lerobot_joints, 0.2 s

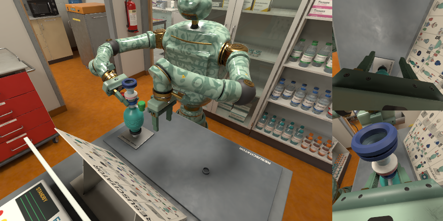R joints 95 31 -85 82 -62 59 -75, 559 7 227, -3 86 -50, 100 4 0, 45. L joints 93 31 -70 86 133 -135 14, 551 174 192, 0 0 -100, 100 1 0, 69. Torso joints 288. Base. Camera 925 489 625, -62 -49 -61, -63 77 2
{"right_j1.pos": 94.7, "right_j2.pos": 31.0, "right_j3.pos": -85.4, "right_j4.pos": 82.0, "right_j5.pos": -62.4, "right_j6.pos": 59.0, "right_j7.pos": -74.8, "right_grip.pos": 41, "left_j1.pos": 92.5, "left_j2.pos": 30.9, "left_j3.pos": -69.6, "left_j4.pos": 86.1, "left_j5.pos": 132.9, "left_j6.pos": -135.1, "left_j7.pos": 14.1, "left_grip.pos": 62, "t1.pos": 288.4, "forward.pos": 0.0, "left.pos": 0.0, "turn_left.pos": 0.0}

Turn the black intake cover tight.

{"right_j1.pos": 94.5, "right_j2.pos": 31.0, "right_j3.pos": -85.5, "right_j4.pos": 81.9, "right_j5.pos": -62.4, "right_j6.pos": 58.9, "right_j7.pos": -75.0, "right_grip.pos": 32, "left_j1.pos": 92.5, "left_j2.pos": 30.8, "left_j3.pos": -69.6, "left_j4.pos": 86.0, "left_j5.pos": 132.9, "left_j6.pos": -135.1, "left_j7.pos": 14.1, "left_grip.pos": 62, "t1.pos": 288.4, "forward.pos": 0.0, "left.pos": 0.0, "turn_left.pos": 0.0}
